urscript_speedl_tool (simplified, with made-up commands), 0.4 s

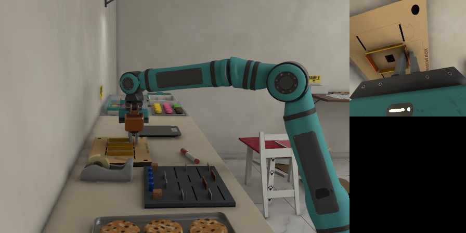R -148 373 1316, 0 100 1, 99 0 14, 12. Base. Camera 404, 1 20 98, 100 -3 0

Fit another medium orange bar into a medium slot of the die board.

speedl(in_tool([-0.001, 0.002, -0.015, 0.00, 0.00, 0.00]), a=5)
rq_move(214)
set_base([0.000, 0.000, 0.000])
